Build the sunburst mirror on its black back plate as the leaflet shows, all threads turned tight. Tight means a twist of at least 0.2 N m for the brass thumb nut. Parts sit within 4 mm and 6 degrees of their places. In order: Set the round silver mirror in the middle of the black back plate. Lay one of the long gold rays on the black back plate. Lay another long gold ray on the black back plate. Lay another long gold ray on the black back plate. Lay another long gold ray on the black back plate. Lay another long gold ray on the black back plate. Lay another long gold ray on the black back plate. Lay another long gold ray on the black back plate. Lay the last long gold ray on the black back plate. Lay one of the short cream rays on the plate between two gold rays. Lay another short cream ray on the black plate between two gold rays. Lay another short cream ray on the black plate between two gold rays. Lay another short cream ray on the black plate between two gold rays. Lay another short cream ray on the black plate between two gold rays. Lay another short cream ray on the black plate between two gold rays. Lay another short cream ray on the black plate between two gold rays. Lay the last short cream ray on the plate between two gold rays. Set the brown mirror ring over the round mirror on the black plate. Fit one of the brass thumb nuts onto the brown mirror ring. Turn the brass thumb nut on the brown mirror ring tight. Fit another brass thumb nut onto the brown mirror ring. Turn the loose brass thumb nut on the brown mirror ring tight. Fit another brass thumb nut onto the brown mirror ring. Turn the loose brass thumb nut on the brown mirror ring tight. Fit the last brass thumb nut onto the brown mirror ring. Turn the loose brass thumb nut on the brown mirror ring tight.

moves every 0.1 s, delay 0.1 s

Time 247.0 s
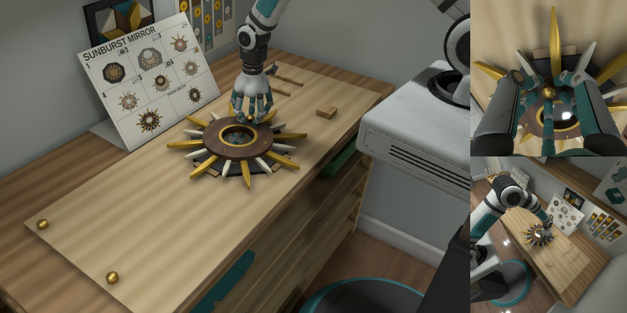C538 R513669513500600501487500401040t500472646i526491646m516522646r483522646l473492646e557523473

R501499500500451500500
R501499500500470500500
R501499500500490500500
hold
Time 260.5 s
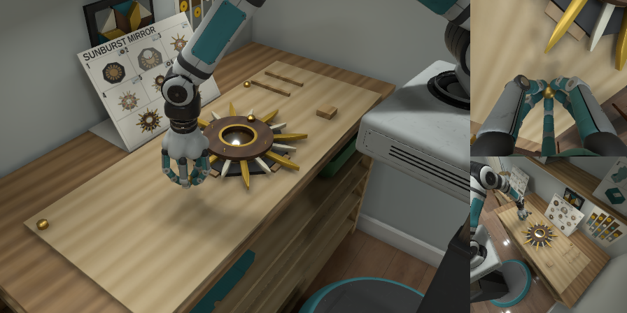C538 R475666440499600500556500417020t500482646i518495647m511515646r490515646l483495646e538524432

R527498546500486499500
R527499546501486500500
R527499545501487500500
R526499542500488500500
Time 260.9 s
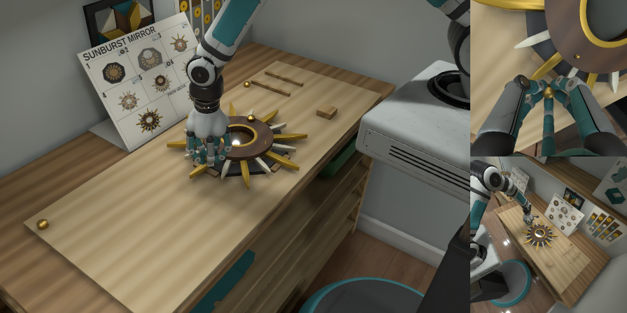C538 R486666461500600500572500431020t500482646i518495647m511514646r490515646l483495646e543520443

R521499534500490500500
R516498525501492500500
R509498513
R504499504
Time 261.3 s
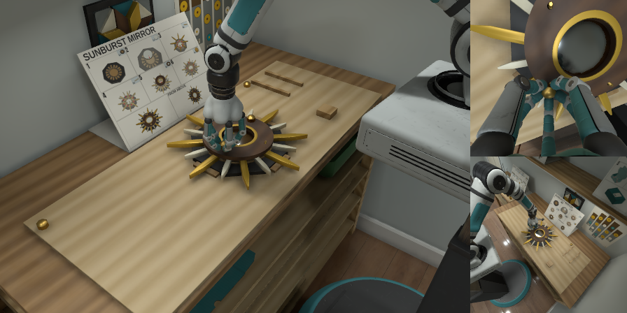C538 R494666474500600500581500442020t500482646i518495647m511514646r490515646l483495646e547519452

R501499500500500500500
R501499500
hold
hold
R501501500
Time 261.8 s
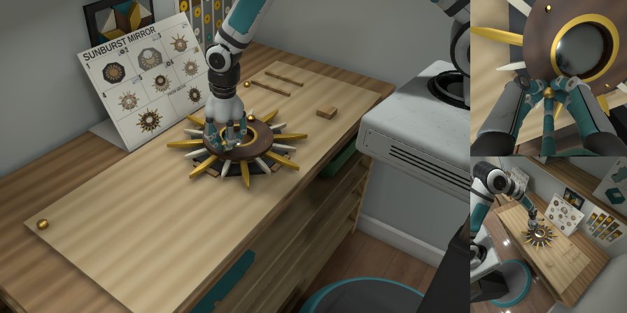C538 R495666474500600500581500442020t500482646i518495647m511514646r490515646l483495646e548519452

R501503500
R501503500
R501502500m491487491l514503492
R501502500
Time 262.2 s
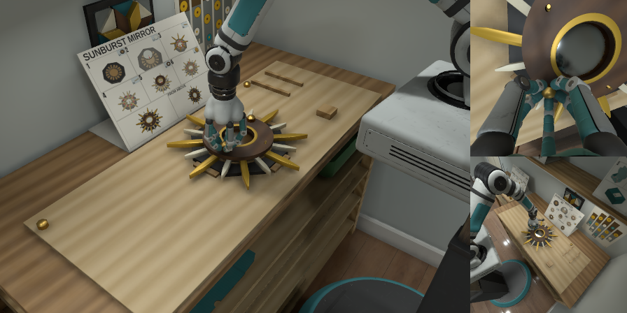C538 R494667475500600500581500442020t500482646i518495647m511514646r490515646l483495646e547520452

R501502500
R501502500
R501502500
hold
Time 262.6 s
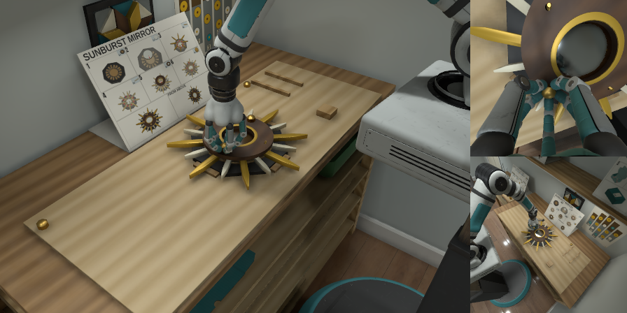C538 R494668474500600500581500442020t500482646i518495647m511514646r490514646l483495646e546520453

hold
R501500501500507500500
R501499501500517500500
R501499501500528501500
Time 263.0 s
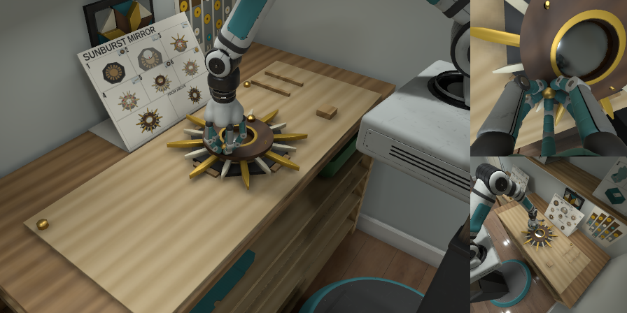C538 R494669474500600500579500438020t500482646i517495647m511514646r489515646l483495646e546521453

R501500501500537501500
R501499501500545500500
R501499501500549500500
R501500501500551500500
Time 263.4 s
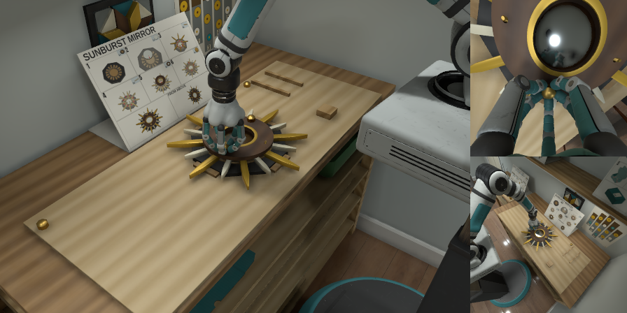C538 R494669474500600500537500407020t500482646i517495647m511514646r490515646l483495646e546521453

R502499501500551501500
R502499501500551501500
R501500501500552500500
R501500500500552500500
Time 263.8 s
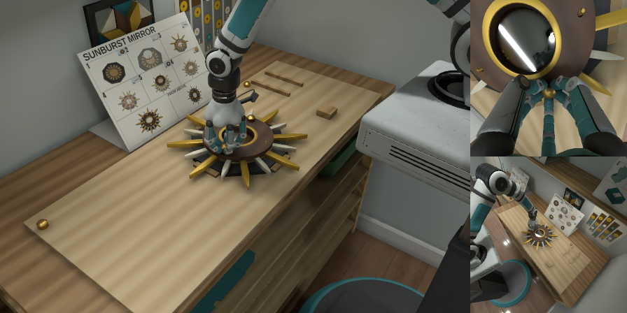C538 R494669474500600500462500407020t500482645i518495647m511514646r490515646l483495646e546521453

R501499500500551500500
R501499501500551500500
R501500501500551501500
R501499501500551501500
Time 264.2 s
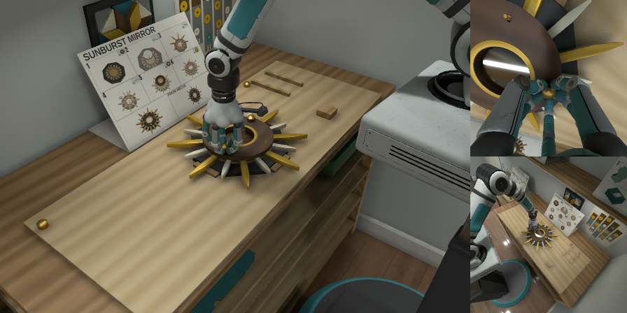C538 R494669474500600500408500461020t500482646i518495647m511514646r490515646l483495646e546521453

R501499501500551500500
R501500501500551500500
R501499500500551500500
R501499500500551500500
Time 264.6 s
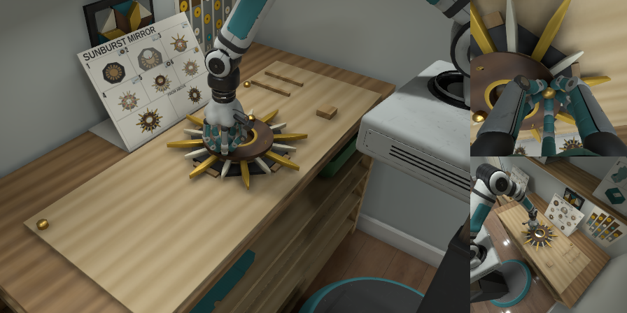C538 R494669474500600500404500527020t500482646i518495647m511514646r490515646l483495646e546521453

R501500501501550500500
R501499501501550501500
R501499500500551501500m490489492l514503493
R501499501500551500500
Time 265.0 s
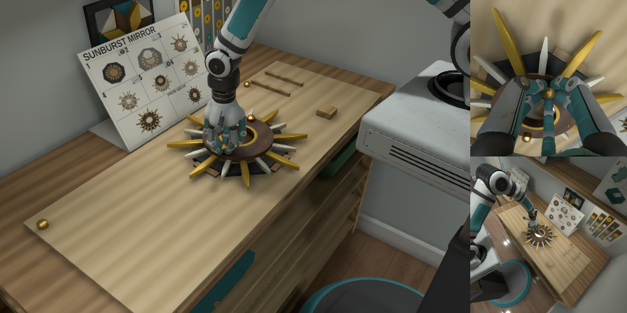C538 R494669474500600500459500591020t500482646i518494647m511514646r490514646l483494646e546521453

R501499501500550500500
R501499500500550500500
R501499500500551500500
R501500500500551500500
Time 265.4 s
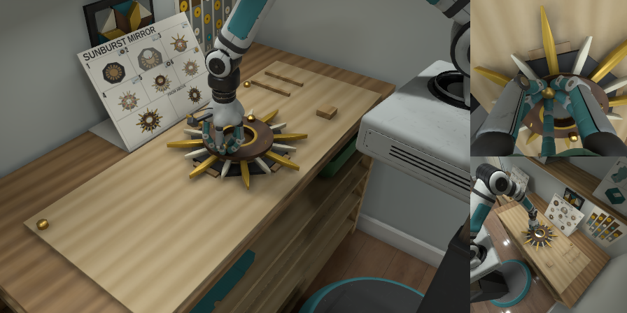C538 R494669474500600500534500594020t500482646i517495647m510514646r489514646l483494647e546521453

R501499501500551501500
R501499501500551500500
R501500501500550500500
R501499500500550500500
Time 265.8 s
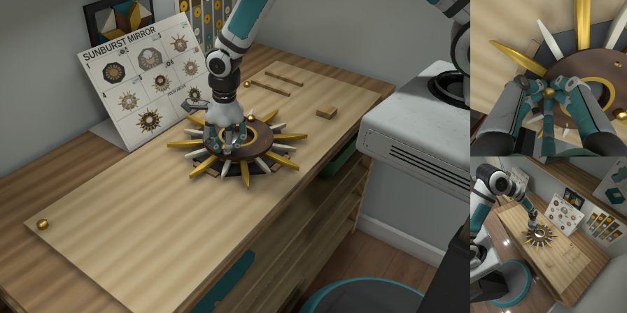C538 R495669474500600500590500543020t500482646i517495647m510514646r489514646l483494647e546521453

R501499500500547500500
R501499501500529500500
R501499501500510500500
hold
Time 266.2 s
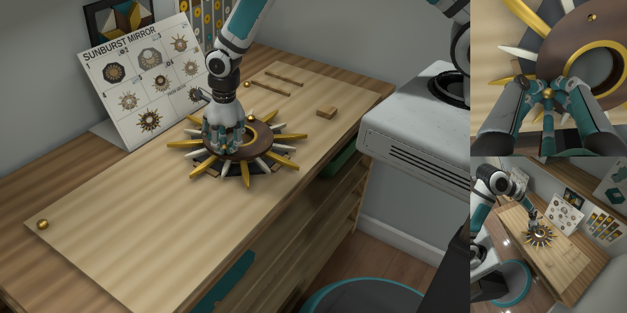C538 R495669474500600500598500482020t500482646i517495647m510514646r489514646l483494647e546521453

Rm492487492
Rt500506497i488505493m494490494r508492494l511503494
Rt500502499i496502498m498497498r503497498l504501498
R501500501501498500500t500499500i501500500m500501500r499500500l499500500
R501500500500497500500
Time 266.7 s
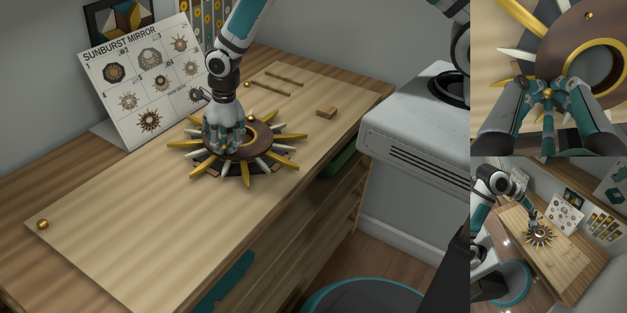C538 R494669474500600500598500480022t500482646i518495647m510515646r488515646l482494647e546521453

R501500500500494500500t500499500r500500499
R502499500500487500500t500499500i501500500m501500500r500501500l500499500
R502499500500479501500t500497500i503499500m502502500r499503500l498499500
R501499500500468501500t500493500i508497500m505506500r497506500l492497499
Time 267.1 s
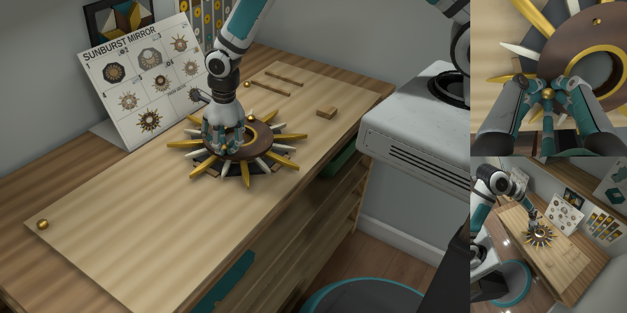C538 R494669474500600500600500495025t500480646i519495647m511516646r487516646l481493647e546521453

R501499500500458500500t500493500i507497500l493498499
R502499500500453500500t500496501l495499500
R502499500500451500500
R501498500500450500500
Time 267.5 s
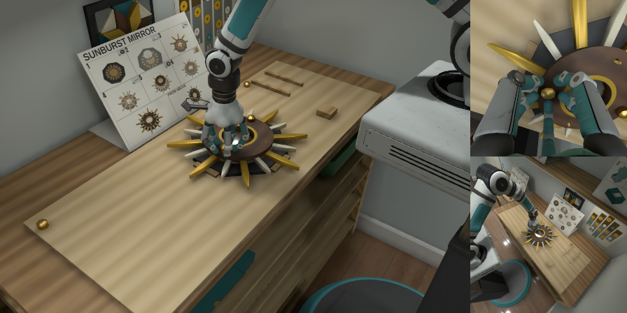C538 R495669475500600500583500556038t500473646i526492647m515522646r484521646l474491646e546521453

R501499500500449500500m501500500
R501499500500449500500
R501499500500449500500
R501499500500449500500
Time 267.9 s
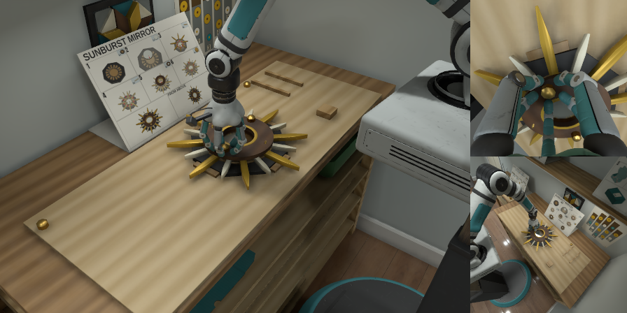C538 R494669474500600500520500598039t500473647i527492647m516522646r484522646l474492647e546521453

R501499500500449500500
R501499500500450500500
R502498500500450500500
R502498500500449500500
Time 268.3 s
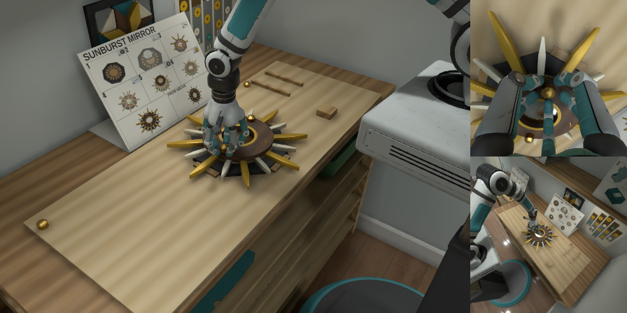C538 R494669474500600500446500584039t500473647i527492647m516522646r484522646l474492647e546521453

R501499500500449500500
R501499500500449500500
R501499500500449500500
R501499500500450500500
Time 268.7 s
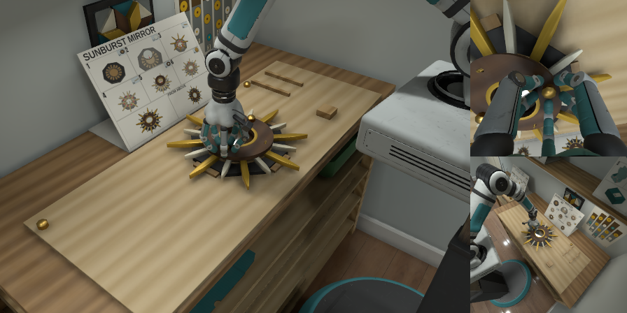C538 R494669474500600500402500521039t500473647i527491647m516522646r484522646l474492647e546521453

R501499500500450500500
R502499500500449500500
R502499500500449500500
R501499500500449500500
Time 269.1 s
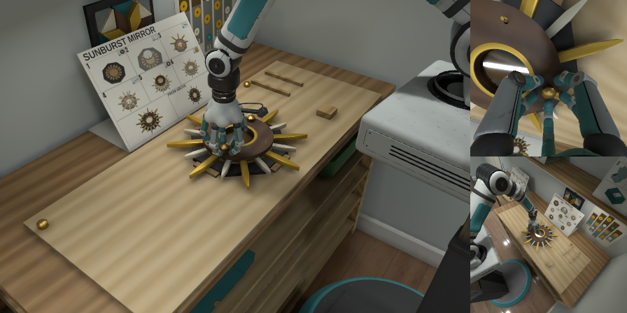C538 R495669474500600500410500456039t500473647i527491647m516522646r484522646l474492647e546521453

R501499500500449500500
R501499500500450500500
R501498500500450501500
R501498500500449501500
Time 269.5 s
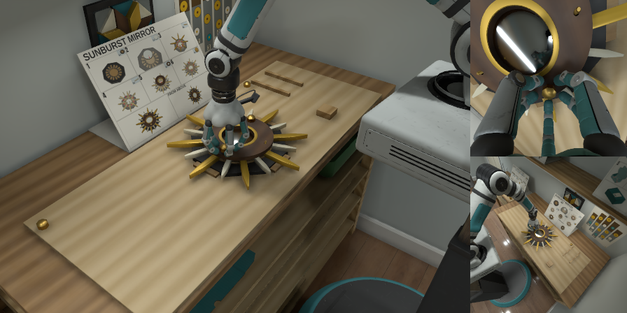C538 R494669474500600500476500403039t500473647i527491647m516522646r484522646l474492647e546521453

R502499500500449500500
R502499500500449500500
R501499500500449500500
R501499500501450500500
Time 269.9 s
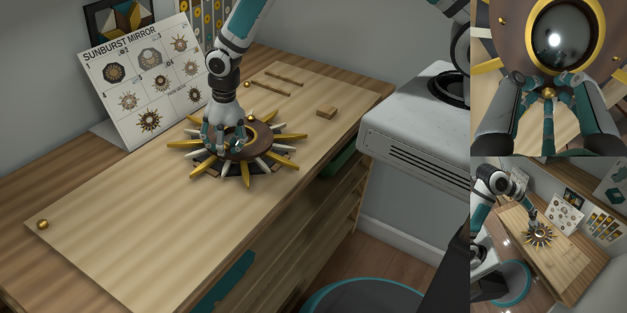C538 R494669474500600500551500414039t500473647i527491647m516522646r484522646l474492647e546521453

R501499500500465500500
R501499500500486500500
R502499500500497501500
R502499500
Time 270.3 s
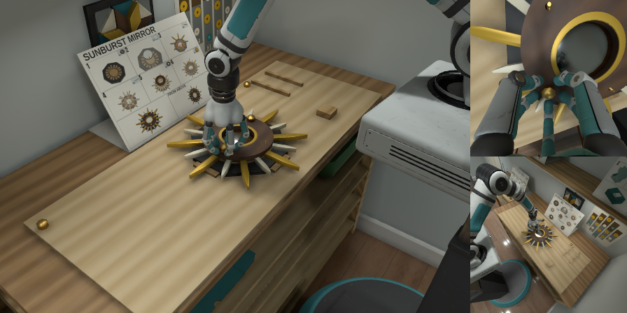C538 R494669474500600500582500442039t500473647i527492647m516522646r484522646l474492647e546521453

hold
R501499500t500501500i498500500l501500500
Rt500505500i495501500m498497500r502497500l504501500
R501499500500501500500t500506500i494502500m497497500r503497500l505502500
Rt500506500i494502500m497497501r503497501l505502500
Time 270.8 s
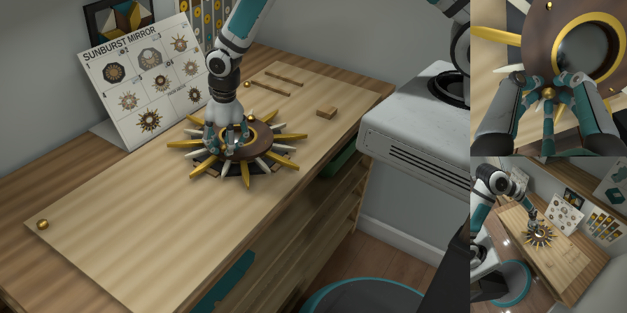C538 R494669474500600500582501442037t500475647i525492647m516522646r484521646l475492647e546521453

R502499500500501500500t500506499i494502499m497496500r503497500l505502499
R502499500500502500500t500506500i494502500m497496500r503496500l505502500
R501499500500502500500t500501500i495502500m497495500r503495500l505501500
R501499500500507500500i495502500m497495500r503496500l500499500
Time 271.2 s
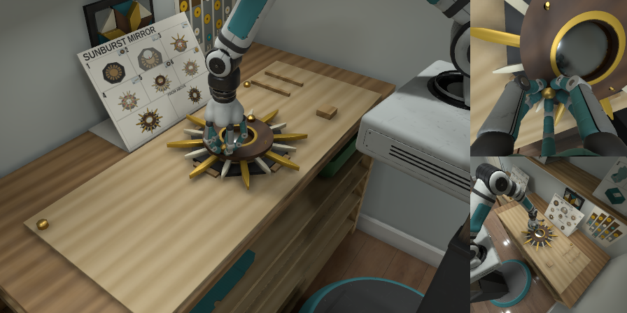C538 R494669475500600500580500441025t500481647i518494647m512517647r488517647l480494647e546521453

R502499500500514500500t500505498i495502497m498496498r502497498l504501498
R501500500500526500500t500510496i490504494m494493495r505492495l510503495
R501500500500538500500t500512495i487505492m492491493r507490493l514504493
R501499500500545500500t500509495i489504493m493491494r506490494l512503494
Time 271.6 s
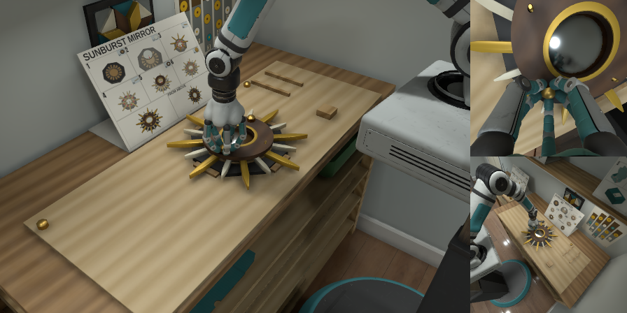C538 R494669475500600500565500424022t500482647i516494647m511515647r489516647l481494647e546521453

R501499499500549501500t500510495i488505493m492490493r506489493l512503494
R501499499500551501500t500511494i486505492m491489492r507487492l514504492
R501499500500551500500t500512494i485506491m491488492r507487492
R500499500500551500500
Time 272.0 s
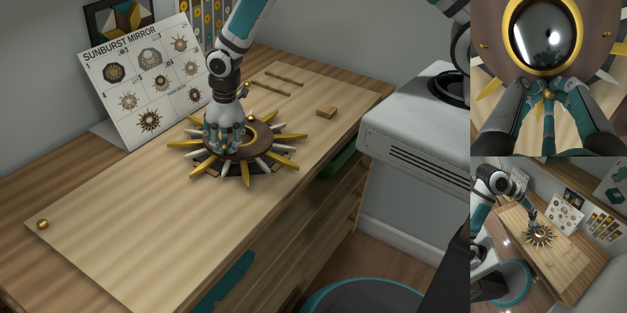C538 R495669475500600500498500400021t500483647i515494647m511515646r490516646l483495646e546521453

R500499500500552500500i486506491
R500499500500552501500
R500499500500551501500
R500499501500551501500
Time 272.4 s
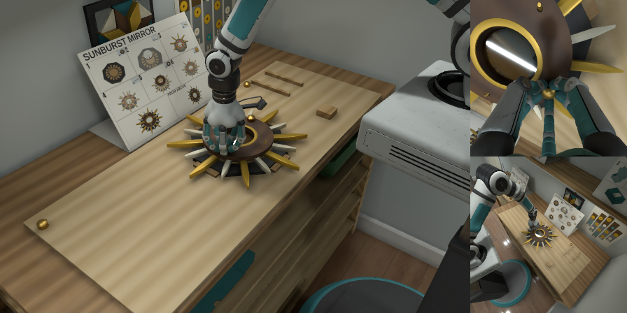C538 R495669474500600500428500431021t500483647i515494646m511515646r490516646l483495646e546521453

R500499501500551500500
R500499501500551500500m490489492r506486492l514503492
R500499501500551501500
R500499501500552501500
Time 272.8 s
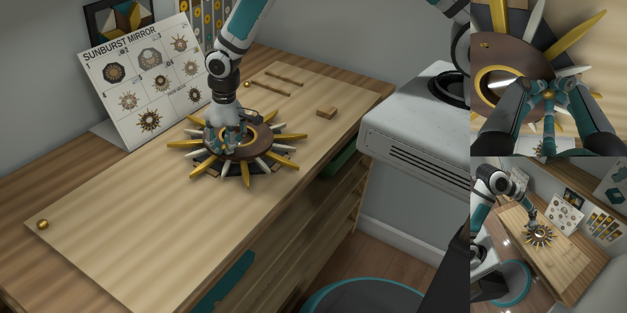C538 R495669474501600500400501502021t500483647i515494646m511515646r490516646l483495646e546521453

R500499501500552501500
R501499502500551501500
R501499502500551501500
R501499502500551500500
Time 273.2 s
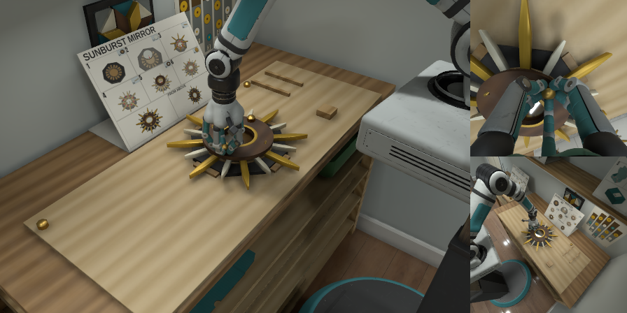C538 R495669474500600500430500572021t500483647i516494646m511515646r489515646l483494646e546521453

R501499502500551500500
R501499501500552500500
R502499501500552501500
R502499501501551500500
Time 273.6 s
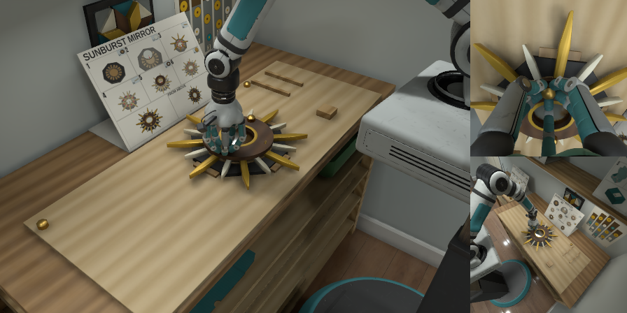C538 R494669474500600500502500600021t500483647i515494646m510515646r489515646l483494646e546521453

R502499501500551500500
R502499501500551500500
R502499501500551500500m492488492r506486492l513505492
R502499501500552500500
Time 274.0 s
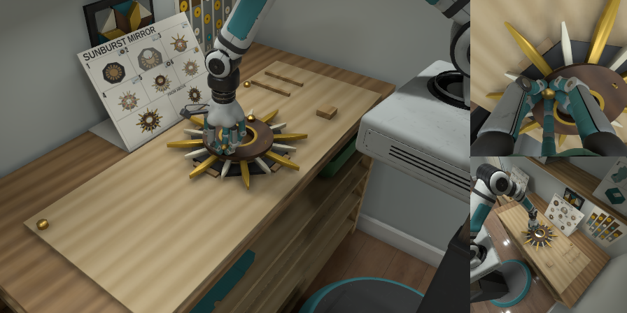C538 R494669474500600500572500570020t500483647i515494646m510515646r489515646l483494646e546521453

R502499500500552500500
R502499500500551500500
R502499500500541500500
R502499500500521500500
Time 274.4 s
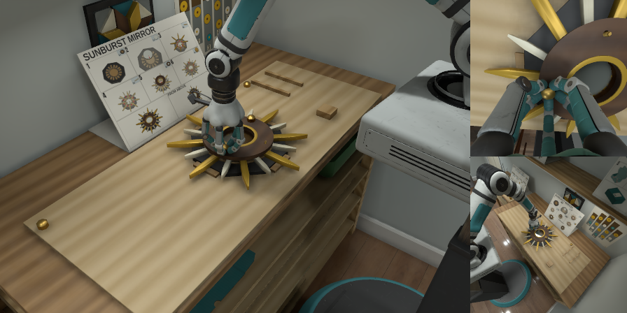C538 R494670475500600500600500499020t500483647i515494646m511515646r489515646l482494646e546521453

Ri487506492
hold
hold
Rt500507497i493504496m496494496r503492496l508503496
R502499499500499500500t500501500i499500500m500499500r500499500l501500500
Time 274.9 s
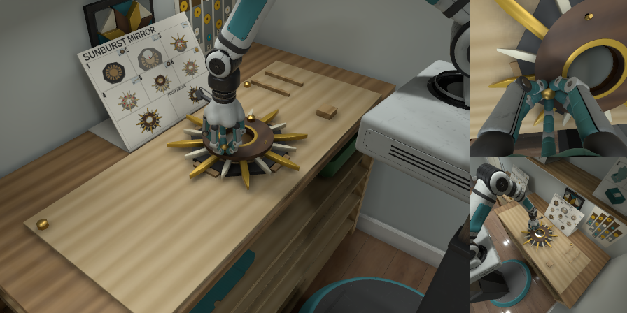C538 R494670475500600500598500480020t500483647i515494646m511515646r489515646l482494646e546521453

R502499499500497500500t500499500i501500500m500501500r500501500l499500500
R502499500500495500500
R501500500500488500500t500500499i500500499m500500499r499500499l499500499
R501499500500479500500t500499499i500500499m501501499r499501499
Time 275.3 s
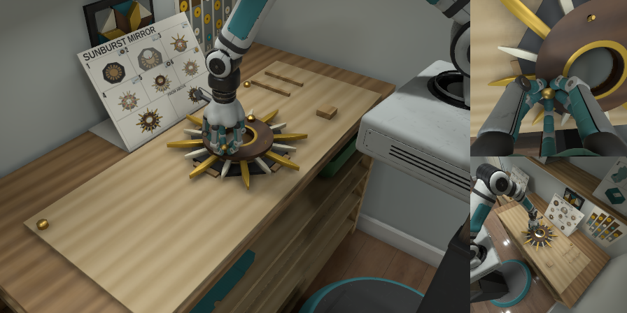C538 R494669475499600500599501485024t500481648i517494647m511516647r488517647l481493647e546521453

R501499500500468500500t500496500i504498500m503503500r497504500l496499500
R501499500500459500500t500491499i509497499m505507500r495507500l491498500
R501499500500453500500t500493500i510497500m504505501
R501498500500450500500i506499501r498503501l496499501
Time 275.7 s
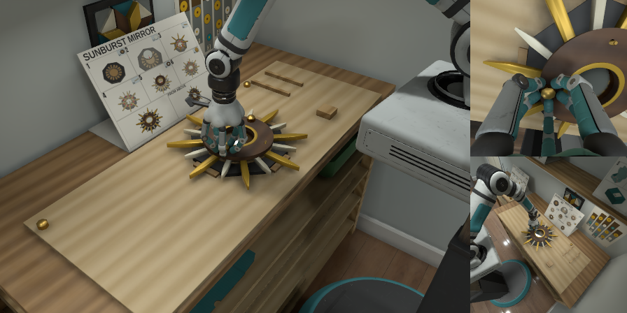C538 R495670474500600500595500531032t500476647i521492646m514519646r485520646l477493646e546521453

R501498500500449500500i502500501r500500501l500500501
R501499500500449501500
R501499500500450501500
R501499500500450500500
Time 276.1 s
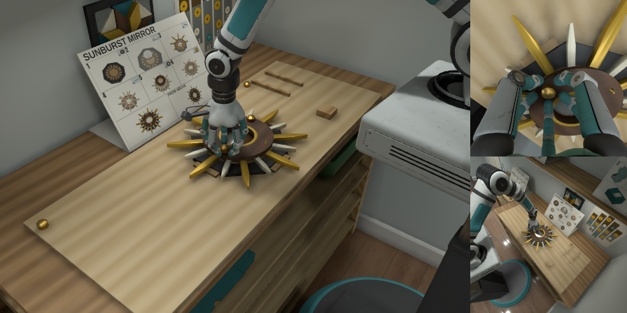C538 R494669474500600500555500583040t500472647i527491647m516522647r483523647l473492647e546521453

R502499500500449500500
R502499500500449500500
R501498501500449500500
R501499500500449500500
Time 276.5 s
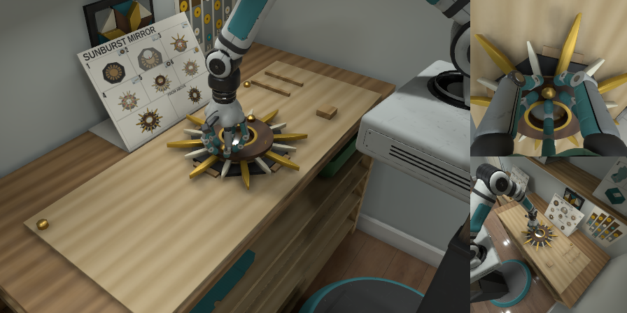C538 R495669474500600500472500596039t500472647i527491647m516522647r484522647l474492647e546521453

R501499500500450500500
R501499500500450500500
R501499500500449500500
R501499500500449500500
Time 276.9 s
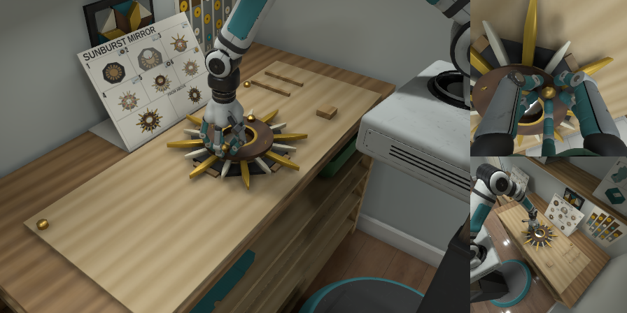C538 R494669474500600500418500557039t500472647i527491647m516522647r484522647l474492647e546521453

R501499500500449500500
R501499500500449500500
R502499500500449501500
R502498500500450501500
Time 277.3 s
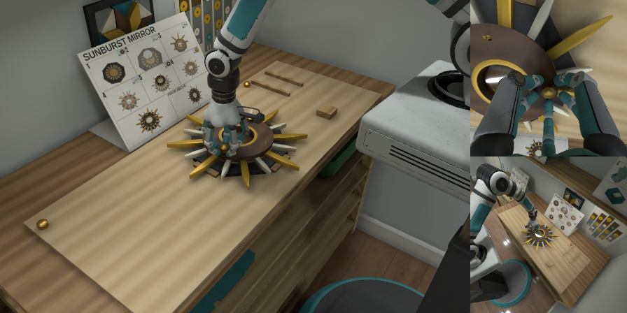C538 R494669474500600500404500474039t500472647i527491647m516522647r484522647l474492647e546521453

R501498500501450500500
R501499500501449500500
R501500500500449500500
R502499500500449500500
